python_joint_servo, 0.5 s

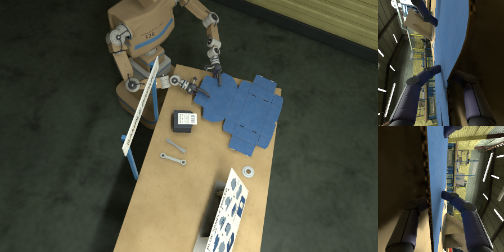R joints 49 21 -63 89 12 -39 51, 640 -86 867, 92 32 -23, 24 1 97, 0, tips 0 -7 146, 0 5 145. L joints 59 23 -68 79 -6 -16 68, 637 33 867, 75 -62 -23, -27 3 -96, 0, tips 0 8 146, 0 -5 145. Torso joints 381. Base. Camera 1171 -1009 2525, -26 37 -89, 75 66 6
right.servo_j([0.858, 0.373, -1.096, 1.553, 0.211, -0.678, 0.895])
right.gripper.move(0.000)
right.move_thumb(0.000, -0.007, 0.146)
right.move_index(0.000, 0.005, 0.145)
left.servo_j([1.030, 0.405, -1.188, 1.383, -0.103, -0.272, 1.194])
left.gripper.move(0.000)
left.move_thumb(0.000, 0.008, 0.146)
left.move_index(0.000, -0.005, 0.145)
torso.move(0.381)
base.move(0.000, 0.000, 0.000)

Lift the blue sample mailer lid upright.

right.servo_j([0.877, 0.363, -1.024, 1.525, -0.020, -0.744, 1.043])
right.move_thumb(0.000, 0.016, 0.133)
right.move_index(0.000, -0.034, 0.112)
left.servo_j([1.107, 0.385, -1.186, 1.311, -0.318, -0.273, 1.382])
left.move_thumb(0.000, -0.018, 0.131)
left.move_index(0.000, 0.035, 0.111)
